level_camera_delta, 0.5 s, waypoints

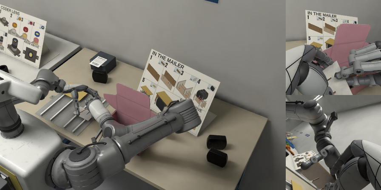R -255 1052 1045, -32 58 75, -44 -79 43, 11, tips 15 31 135, 16 69 135, 7 47 80, -11 43 71. L -265 1068 1063, 48 71 -52, -74 0 -67, 101, tips 9 10 133, 25 -107 135, 7 -107 135, -11 -108 131. Base. Camera 1257, -1 68 73, 100 1 0

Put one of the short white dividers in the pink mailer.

R500500500500500500489t501509500i501494500m500500499r500500500 L500500500500500500485t500490503i500505501m500503500r500502500 B500500500
